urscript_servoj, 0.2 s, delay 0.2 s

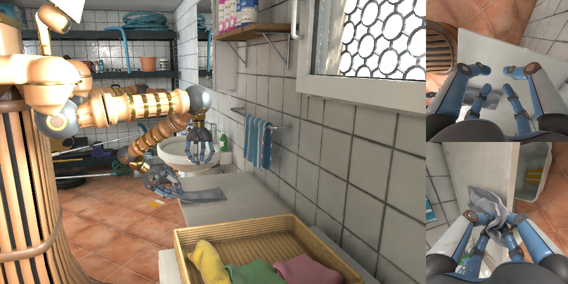R joints -4 97 -131 135 40 -97 18, 484 37 43, 72 -4 -69, -45 73 -51, 10, tips 0 -18 180, 13 1 179, 3 11 179, -13 -3 179. L joints 51 90 -97 110 88 -83 -64, 648 240 117, 0 0 -100, 53 85 0, 45, tips 0 32 179, 33 0 179, 0 -33 179, -33 0 178. Torso joints 278. Base. Camera 252 -1242 611, 29 92 -25, 95 -30 -1
servoj([-0.0666, 1.6959, -2.2933, 2.3518, 0.6948, -1.6952, 0.3096]) # right
rq_move(243) # right
set_thumb([0.000, -0.018, 0.180]) # right
set_index([0.013, 0.001, 0.179]) # right
set_middle([0.003, 0.011, 0.179]) # right
set_ring([-0.013, -0.003, 0.179]) # right
servoj([0.8983, 1.5780, -1.6952, 1.9116, 1.5315, -1.4472, -1.1145]) # left
rq_move(196) # left
set_thumb([0.000, 0.032, 0.179]) # left
set_index([0.033, 0.000, 0.179]) # left
set_middle([0.000, -0.033, 0.179]) # left
set_ring([-0.033, 0.000, 0.178]) # left
set_torso([0.278])
set_base([0.000, 0.000, 0.0000])

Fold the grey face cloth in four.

servoj([0.1036, 1.8234, -2.1456, 2.3345, 0.8999, -1.4140, 0.0888]) # right
rq_move(254) # right
set_thumb([0.000, -0.002, 0.171]) # right
set_index([-0.008, 0.000, 0.166]) # right
set_middle([0.000, -0.011, 0.166]) # right
set_ring([0.007, 0.000, 0.166]) # right
rq_move(197) # left
set_thumb([0.000, 0.033, 0.179]) # left
set_index([0.032, 0.000, 0.179]) # left
set_ring([-0.033, 0.000, 0.179]) # left
set_base([0.000, 0.000, 0.0005])
